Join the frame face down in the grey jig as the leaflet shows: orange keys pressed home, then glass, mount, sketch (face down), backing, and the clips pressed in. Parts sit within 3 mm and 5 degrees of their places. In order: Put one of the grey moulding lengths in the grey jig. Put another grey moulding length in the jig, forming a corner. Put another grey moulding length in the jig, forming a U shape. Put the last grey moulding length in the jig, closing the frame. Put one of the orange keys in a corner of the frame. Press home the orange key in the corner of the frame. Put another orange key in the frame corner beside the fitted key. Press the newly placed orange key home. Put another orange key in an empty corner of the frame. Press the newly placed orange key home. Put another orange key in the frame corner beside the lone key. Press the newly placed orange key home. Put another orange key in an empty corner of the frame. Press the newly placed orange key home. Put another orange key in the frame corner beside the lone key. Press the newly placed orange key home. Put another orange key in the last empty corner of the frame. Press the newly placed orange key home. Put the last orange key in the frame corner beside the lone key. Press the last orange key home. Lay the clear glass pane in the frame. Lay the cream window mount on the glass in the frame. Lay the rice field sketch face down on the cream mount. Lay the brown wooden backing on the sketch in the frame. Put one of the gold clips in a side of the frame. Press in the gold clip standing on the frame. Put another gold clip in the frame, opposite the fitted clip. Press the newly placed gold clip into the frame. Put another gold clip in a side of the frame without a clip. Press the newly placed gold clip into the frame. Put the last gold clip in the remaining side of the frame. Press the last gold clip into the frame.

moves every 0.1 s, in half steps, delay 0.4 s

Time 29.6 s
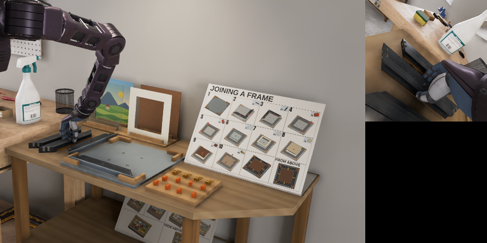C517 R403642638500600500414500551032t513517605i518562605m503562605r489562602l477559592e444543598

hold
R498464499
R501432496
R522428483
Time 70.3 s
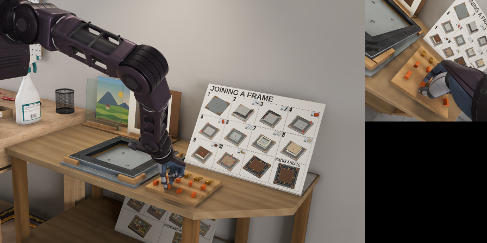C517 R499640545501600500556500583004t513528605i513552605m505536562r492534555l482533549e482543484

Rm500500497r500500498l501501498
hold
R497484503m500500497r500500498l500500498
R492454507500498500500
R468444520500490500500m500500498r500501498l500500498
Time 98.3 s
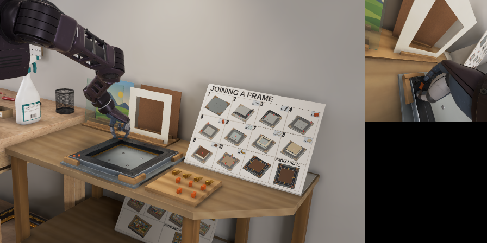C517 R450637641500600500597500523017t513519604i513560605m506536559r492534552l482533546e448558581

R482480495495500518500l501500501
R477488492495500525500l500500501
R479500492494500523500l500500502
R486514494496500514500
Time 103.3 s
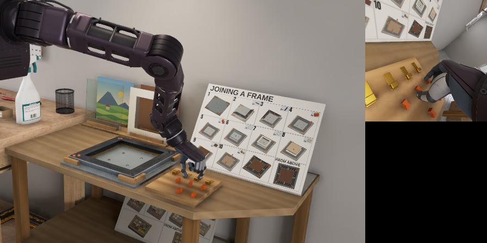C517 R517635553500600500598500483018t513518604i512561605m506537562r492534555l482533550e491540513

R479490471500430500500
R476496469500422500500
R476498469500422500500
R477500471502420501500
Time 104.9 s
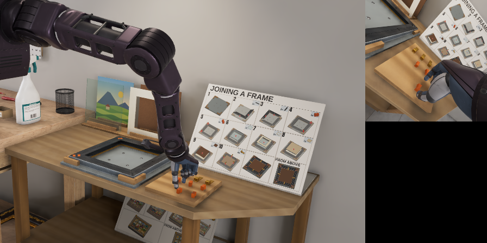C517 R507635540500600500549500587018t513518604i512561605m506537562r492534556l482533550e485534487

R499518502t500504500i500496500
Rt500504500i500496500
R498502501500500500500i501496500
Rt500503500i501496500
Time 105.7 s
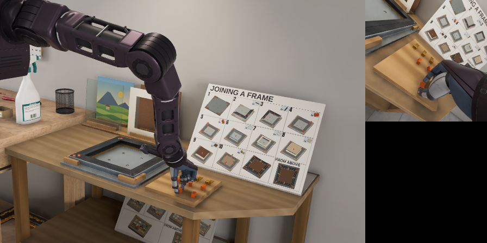C517 R507640540500600500554500584007t513525604i513554605m506537562r492534555l482533550e485537489

Rt501511496i502488496m500500497l501500498
Rr500500497
Rm500500497l501500498
Rr500500498
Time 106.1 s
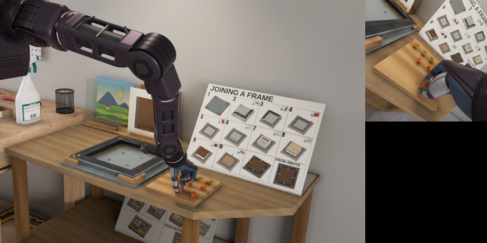C517 R507640540500600500554500584005t513527604i513552605m506537562r492534555l482533550e485537489

R497482505m500500497r500500498l500500498
R495452510500502500500
R482444532502508499500m500500497r500500498l500500498
R460462570502514499500
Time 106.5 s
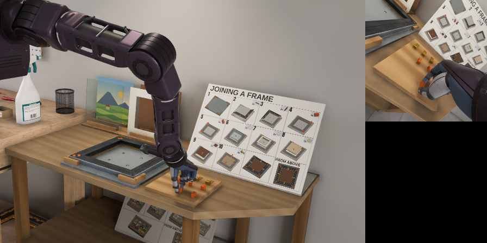C517 R507640540500600500554500584004t513527604i514551605m506537558r492534553l483533547e485537490

R444486598498520501500m500500498r500500498l500501498
R436498615498522501500
R435500617498524501500m500501498r500501498e525532597
R435500617500524500500
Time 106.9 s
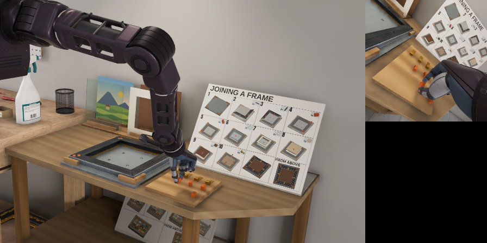C517 R505632543500600501557499582004t513527604i514551605m506537555r492533550l482533545e485533486

R436498615500524500500
R434498615500524500500
R433498618500526500500e491538626
R435500617499526498500e480534631
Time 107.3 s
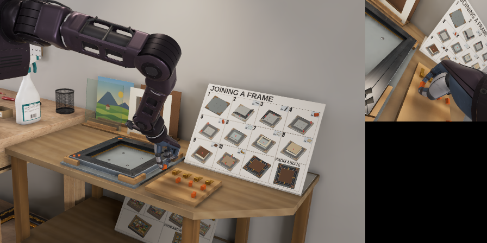C517 R493631565500600500569500573004t513527604i514551605m506538553r492534548l482534544e489538500

R435500617499524498500e468532631
R436498615499524498500e457530623
R434498615502524499500e446530620
R434498614502524499500e435514626
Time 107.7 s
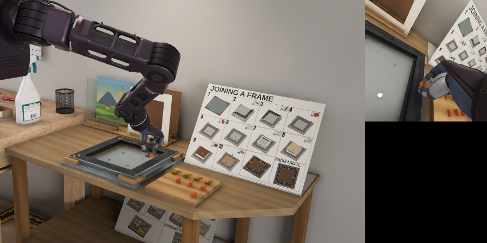C517 R481631588499600500580501560005t513527604i514551605m506538552r492534548l482534544e489546523

R432500616500524500500e419490636
R432498616500524500500e404474639
R435496617500524500500e391480624
R436496615501524498500e379506598
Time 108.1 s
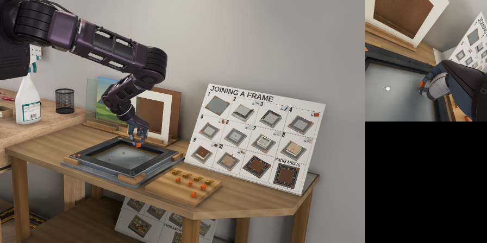C517 R468632611500600500589500546005t513527604i514551605m506538552r492534548l482534544e481552548

R445504596501520498500e383526570
R461516559502514499500
R481518527
hold
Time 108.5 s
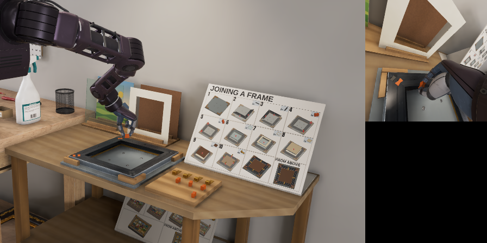C517 R456632634499600499595501530005t513527604i514551605m506538552r492534548l482534544e463550574

R500504500
Rt502510497i501490497r500501499l500501499
hold
hold
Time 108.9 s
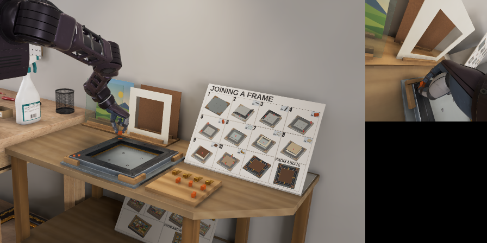C517 R449634645500600500598500522005t513527604i514551605m506538552r492534548l482534544e445555584

hold
hold
hold
hold
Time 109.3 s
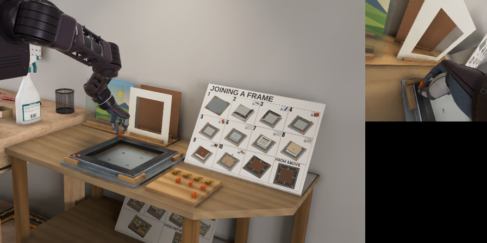C517 R449634645500600500597500522005t514527604i514551605m506538552r492535547l482535543e445555584

R498502499
R497506497
R497508497
R497508497
R497508497
R498508499
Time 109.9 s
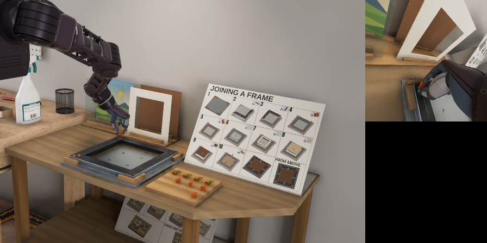C517 R450635645500600500597500522005t514527604i514551605m506538552r492535547l482535543e445555584

hold
R498502499
hold
hold
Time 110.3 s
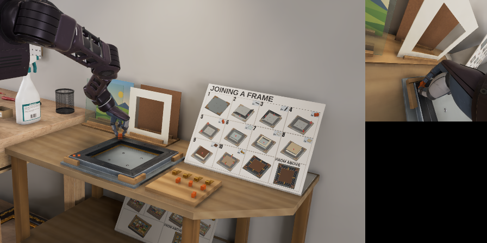C517 R449637644500600500597500522005t514527604i514551605m506538552r492535547l482535543e444557584

hold
Rt500505499i500495499
Rt499500500i500499500
Rt500498500i500502500
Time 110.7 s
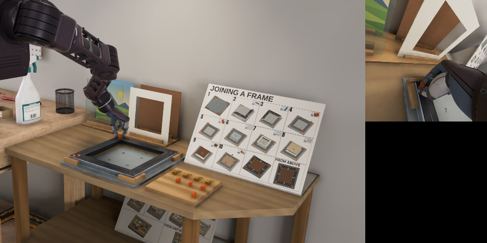C517 R449637644500600500597500522005t514527604i514551605m506538552r492535547l482535543e443557584

R498498499t500496500i500504500
Rt500493500i500508500m500500502r500500501l500500501
Ri500507500m500499506r500499505l501498502
Rm500498506r500499504l500498504
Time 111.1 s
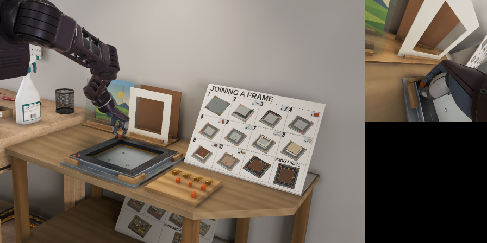C517 R449637644500600500597500522006t513526604i513552605m506538552r492535547l482535543e443557583

Rm500499506l500499503
Rm499500504r500500502l500500502
Ri499500500m499500503l500500503
Rm500500502l500500502
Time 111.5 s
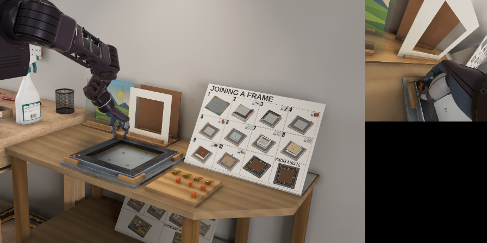C517 R449637644500600500597500522016t513520604i513559605m506537556r492534550l482534544e443557584

R498496501r500500502
R493490498497500505500l500500501
R486482496496500514500
R479484494496500520500r500500502l501500501
R477494494495500525500
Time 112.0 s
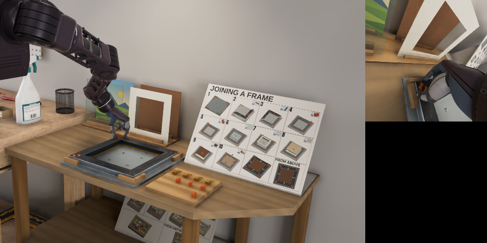C517 R449637644500600500597500522017t513519604i513561605m505536562r492534553l482533548e443557583

R482506495496500520500
R489516497
R495520497
R496522499
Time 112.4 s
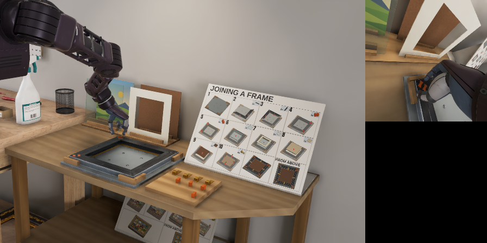C517 R447635644492600498597508522017t513519604i512561605m506536562r492534555l482533549e446555583

R495526497
R493524498499500502500i501503501
R491512498
R491492498
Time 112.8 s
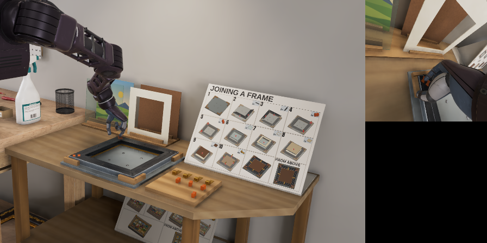C517 R445636643484599496596517522017t513519604i512560605m506536562r492534556l482533550e447556583

R493484498i500504502
R496486499
Ri500499500
R498496499
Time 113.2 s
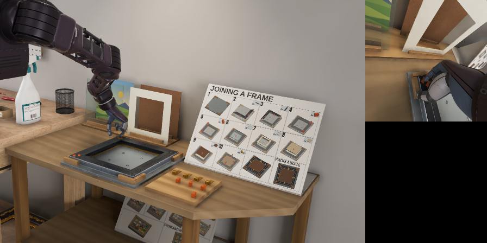C517 R445637643485599497596516522016t513519604i513558604m506536562r492534556l482533550e446557583

hold
R503496495500498500500
R519490472499492498500e545476483
R539482442501482496500
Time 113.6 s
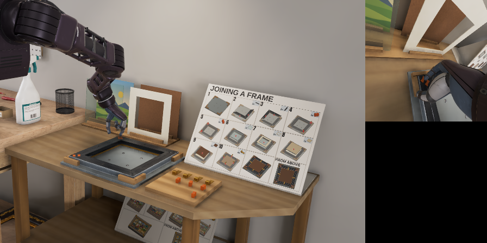C517 R444635643483598496596517522018t513519604i513562606m506536562r492534556l482533550e448555582

R558484414501474496500
R570492398501470496500
R575496392503468495500e601468410
R573498393503468495500e589470405
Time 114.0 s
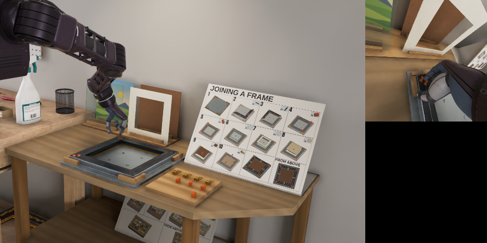C517 R446634642484599496596517524017t513519604i513561606m506536562r492534556l482533550e451554581

R573498393503468495500e578472398
R573500393501468496500e569486381
R573500393503468495500e559490370
R574500390503468495500
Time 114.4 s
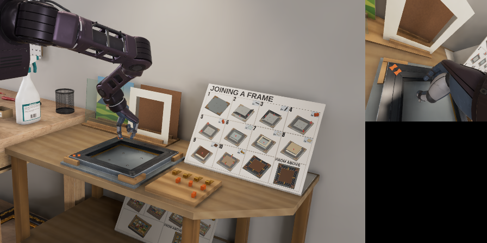C517 R459632623488599495590513542017t513519604i513561606m506536562r492534556l482533550e471547567

R574500390505466496500e536488360
R575500392505466496500e523484360
R572500391505468496500e510484366
R575498392505468494500e500478373
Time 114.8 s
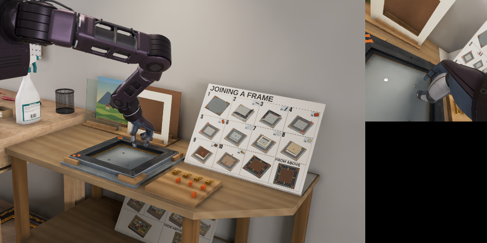C517 R474632603493600494579509561017t513519604i513561606m506536562r492534556l482533550e486544545

R575500392505468496500e491482386
R574500397505468496500
R559510416503474497500
R541518442502482499500
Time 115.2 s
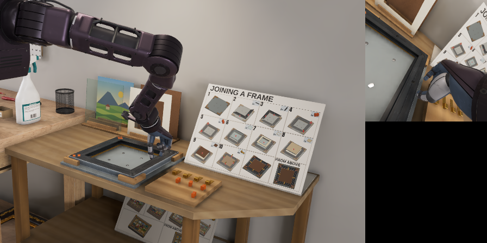C517 R489632581497600497563505578017t513519604i513561606m506536562r492534556l482533550e491540518

R519516472
R505508490500498500500
hold
R499498502
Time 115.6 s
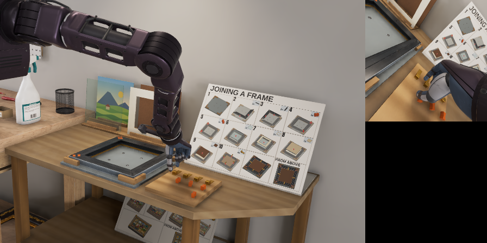C517 R504633561500600499545500589017t513519604i513561606m506536562r492534556l482533550e489537499

hold
hold
hold
R497498505
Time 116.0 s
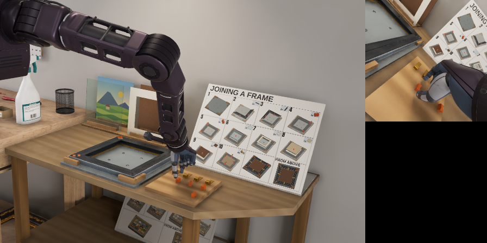C517 R506635558500600500542500591017t513519604i513561606m506536562r492534556l482533550e488538497

hold
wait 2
R500510500500502500500t500504500i500494499
R500520500
R498524499500502500500t500504500i500494500
